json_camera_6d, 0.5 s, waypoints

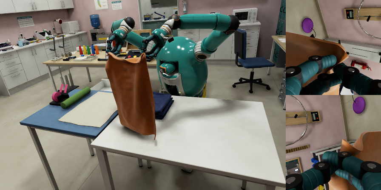R -179 -231 1045, -41 81 -42, 38 58 72, 0, tips 0 0 143, 12 -5 141, -12 9 145. L 6 -186 895, -63 73 -26, -47 -62 -62, 0, tips 0 9 144, 12 -4 146, -12 8 142. Base. Camera 1476, -10 -90 -41
{"right": {"position": [-0.179, -0.231, 1.045], "rotation": [-0.826, -0.134, 0.547, 0.384, 0.576, 0.722], "gripper": 0.000, "thumb": [0.000, 0.000, 0.143], "index": [0.012, -0.005, 0.141], "middle": [-0.012, 0.009, 0.145]}, "left": {"position": [0.006, -0.186, 0.895], "rotation": [0.615, 0.271, -0.740, -0.472, -0.625, -0.622], "gripper": 0.000, "thumb": [0.000, 0.009, 0.144], "index": [0.012, -0.004, 0.146], "middle": [-0.012, 0.008, 0.142]}, "base": [0.000, 0.000, 0.000]}

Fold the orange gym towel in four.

{"right": {"position": [-0.185, -0.257, 1.035], "rotation": [-0.827, -0.138, 0.545, 0.378, 0.580, 0.721], "gripper": 0.000, "thumb": [0.000, 0.025, 0.124], "index": [0.012, -0.018, 0.133], "middle": [-0.012, -0.016, 0.133]}, "left": {"position": [0.005, -0.212, 0.880], "rotation": [0.616, 0.271, -0.740, -0.472, -0.625, -0.622], "gripper": 0.000, "thumb": [0.000, -0.022, 0.124], "index": [0.012, 0.021, 0.131], "middle": [-0.012, 0.022, 0.132]}, "base": [0.000, 0.000, -0.001]}
